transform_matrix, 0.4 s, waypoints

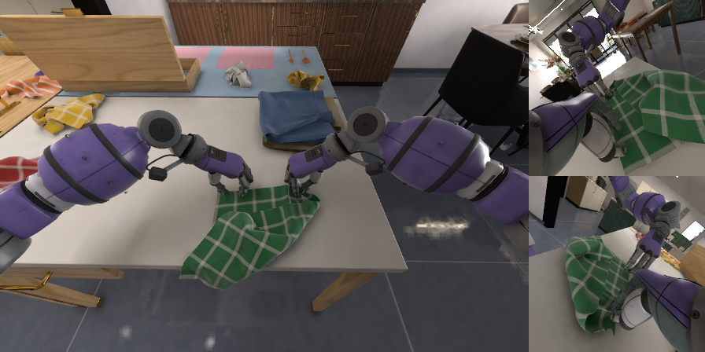R 494 -90 816, 1 6 -100, -4 100 6, 0, tips 14 42 123, 21 52 126, 2 49 125, -12 47 121. L 485 78 826, 0 -7 -100, -7 100 -7, 23, tips 15 -28 124, 21 -66 125, 4 -66 125, -13 -67 121. Base. Head 0 50. Camera 180 0 1248, 64 0 -77, 0 -100 0
right matrix: -0.999 -0.037 0.005 0.494 -0.036 0.998 0.055 -0.090 -0.007 0.055 -0.998 0.816; gripper: 0.000; thumb: 0.014 0.042 0.123; index: 0.021 0.052 0.126; middle: 0.002 0.049 0.125; ring: -0.012 0.047 0.121
left matrix: -0.998 -0.066 0.003 0.485 -0.066 0.995 -0.068 0.078 0.001 -0.068 -0.998 0.826; gripper: 0.023; thumb: 0.015 -0.028 0.124; index: 0.021 -0.066 0.125; middle: 0.004 -0.066 0.125; ring: -0.013 -0.067 0.121
base: 0.000 0.000 0.000
head: -0.002 0.872

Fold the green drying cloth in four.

right matrix: -0.999 -0.035 0.003 0.495 -0.035 0.998 0.054 -0.091 -0.005 0.054 -0.999 0.814; thumb: 0.020 0.075 0.105; index: 0.018 0.026 0.113; middle: 0.005 0.039 0.119
left matrix: -0.998 -0.067 0.003 0.485 -0.067 0.995 -0.077 0.082 0.002 -0.077 -0.997 0.823; gripper: 0.040; thumb: 0.015 -0.017 0.124; index: 0.021 -0.077 0.125; middle: 0.004 -0.076 0.125; ring: -0.013 -0.077 0.121
head: 0.000 0.869
